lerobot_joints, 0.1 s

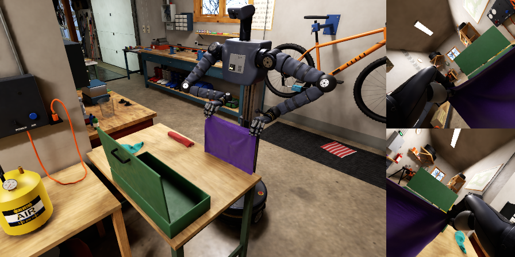R joints 44 19 -119 121 -48 -115 102, 355 -22 280, 70 2 -72, 72 2 70, 0, tips 15 43 125, 23 51 126, 4 50 125, -13 47 122, -28 49 109. L joints -9 79 -64 129 -73 -71 125, 355 317 280, 69 4 -72, -72 2 -69, 0, tips 15 -44 124, 22 -51 126, 6 -50 126, -13 -47 122, -28 -49 110. Torso joints 937. Base. Camera 1371 953 926, -59 -66 -46, -74 68 -2
{"right_j1.pos": 43.7, "right_j2.pos": 19.3, "right_j3.pos": -119.5, "right_j4.pos": 121.0, "right_j5.pos": -47.8, "right_j6.pos": -114.8, "right_j7.pos": 101.6, "right_grip.pos": 0, "right_thumb_x.pos": 15.0, "right_thumb_y.pos": 42.5, "right_thumb_z.pos": 124.8, "right_index_x.pos": 22.6, "right_index_y.pos": 51.0, "right_index_z.pos": 125.9, "right_middle_x.pos": 3.8, "right_middle_y.pos": 49.8, "right_middle_z.pos": 125.2, "right_ring_x.pos": -12.8, "right_ring_y.pos": 47.3, "right_ring_z.pos": 121.9, "right_little_x.pos": -27.7, "right_little_y.pos": 48.7, "right_little_z.pos": 109.3, "left_j1.pos": -9.0, "left_j2.pos": 78.8, "left_j3.pos": -64.4, "left_j4.pos": 128.6, "left_j5.pos": -72.7, "left_j6.pos": -71.1, "left_j7.pos": 124.6, "left_grip.pos": 0, "left_thumb_x.pos": 14.5, "left_thumb_y.pos": -44.3, "left_thumb_z.pos": 123.9, "left_index_x.pos": 22.5, "left_index_y.pos": -50.6, "left_index_z.pos": 125.8, "left_middle_x.pos": 6.1, "left_middle_y.pos": -50.0, "left_middle_z.pos": 126.2, "left_ring_x.pos": -12.8, "left_ring_y.pos": -47.0, "left_ring_z.pos": 121.9, "left_little_x.pos": -28.0, "left_little_y.pos": -48.6, "left_little_z.pos": 109.7, "t1.pos": 936.8, "forward.pos": 0.0, "left.pos": 0.0, "turn_left.pos": 0.0}

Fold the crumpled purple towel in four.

{"right_j1.pos": 40.7, "right_j2.pos": 20.5, "right_j3.pos": -117.0, "right_j4.pos": 119.1, "right_j5.pos": -50.0, "right_j6.pos": -111.6, "right_j7.pos": 101.0, "right_grip.pos": 0, "right_thumb_x.pos": 19.0, "right_thumb_y.pos": 74.9, "right_thumb_z.pos": 108.1, "right_index_x.pos": 19.0, "right_index_y.pos": 32.2, "right_index_z.pos": 117.3, "right_middle_x.pos": 4.9, "right_middle_y.pos": 41.4, "right_middle_z.pos": 121.0, "right_ring_x.pos": -12.8, "right_ring_y.pos": 48.1, "right_ring_z.pos": 121.9, "right_little_x.pos": -27.7, "right_little_y.pos": 49.4, "right_little_z.pos": 109.3, "left_j1.pos": -8.8, "left_j2.pos": 77.2, "left_j3.pos": -64.5, "left_j4.pos": 126.3, "left_j5.pos": -73.3, "left_j6.pos": -70.4, "left_j7.pos": 125.2, "left_grip.pos": 0, "left_thumb_x.pos": 18.8, "left_thumb_y.pos": -73.5, "left_thumb_z.pos": 108.9, "left_index_x.pos": 19.0, "left_index_y.pos": -31.9, "left_index_z.pos": 117.1, "left_middle_x.pos": 4.8, "left_middle_y.pos": -37.8, "left_middle_z.pos": 119.7, "left_ring_x.pos": -12.8, "left_ring_y.pos": -47.3, "left_ring_z.pos": 121.8, "left_little_x.pos": -28.0, "left_little_y.pos": -48.5, "left_little_z.pos": 109.7, "t1.pos": 937.5, "forward.pos": 0.0, "left.pos": 0.0, "turn_left.pos": 0.0}
